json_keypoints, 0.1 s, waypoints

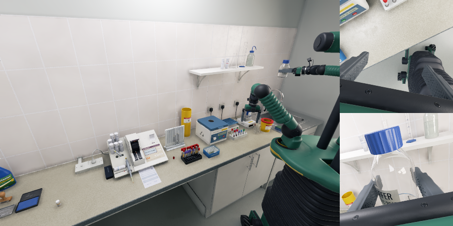R 598 33 1552, 74 66 -14, 67 -75 -1, 67. L 421 298 1148, 0 0 -100, -17 -99 0, 110. Base. Camera -858 918 1787, 91 6 -41, 6 -100 -1
{"right": {"points": [509.3, -46.5, 1568.7, 568.8, 65.3, 1552.6, 627.0, 0.1, 1552.0]}, "left": {"points": [421.3, 298.2, 1268.1, 410.5, 233.8, 1148.2, 432.4, 361.9, 1147.9]}, "base": [0.0, 0.0, 0.000]}

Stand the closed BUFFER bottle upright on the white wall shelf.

{"right": {"points": [509.7, -47.1, 1598.3, 571.0, 62.2, 1582.0, 624.3, 3.4, 1581.7]}, "left": {"points": [421.5, 298.3, 1297.3, 410.6, 233.6, 1177.6, 432.2, 361.8, 1177.0]}, "base": [0.1, -0.3, -0.001]}
